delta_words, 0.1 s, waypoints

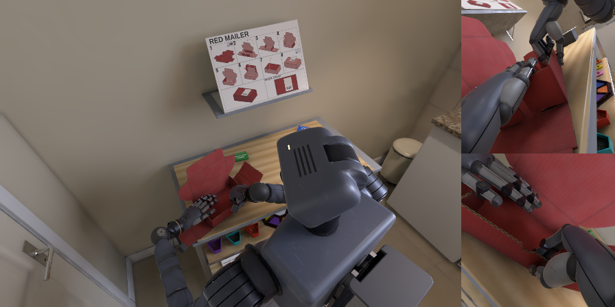R -34 894 617, -4 100 5, -65 -6 75, 0, tips 14 39 123, 23 51 125, 5 51 125, -10 43 56, -22 42 51. L -165 926 570, 49 80 35, -52 59 -62, 28, tips 53 -105 74, 26 -143 97, 4 -153 102, -18 -145 97, -39 -122 86. Base. Camera 940, -5 69 73, 100 7 0

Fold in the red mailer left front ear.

R right 1 down 6 tipaway 0t503535481i495482490m499483489r501499501l501499501 L left 1 down 12 away 1 tipnear 1 tipright 1 open 3t506504503i500499499r500500500l499501500 B500500500
